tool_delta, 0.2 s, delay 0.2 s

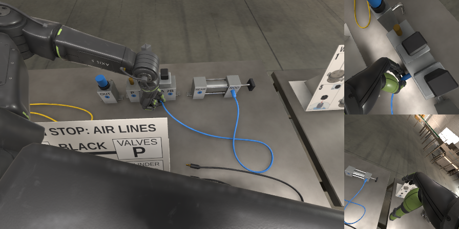R 394 79 203, 0 100 0, 21 0 98, 96, tips 15 -12 123, 21 106 124, 4 106 125, -13 107 122, -28 104 102. L -45 511 334, 57 81 13, 82 -58 5, 3, tips 13 -38 123, 22 -59 125, 5 -52 124, -10 -40 59, -21 -40 53. Base. Head 12 62. Camera 564, 0 88 47, 100 0 0

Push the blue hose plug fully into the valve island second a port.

R501500500500500500500 L511503500500501500497t509456472i497526488m500521487r500499498l500499499 B500500500
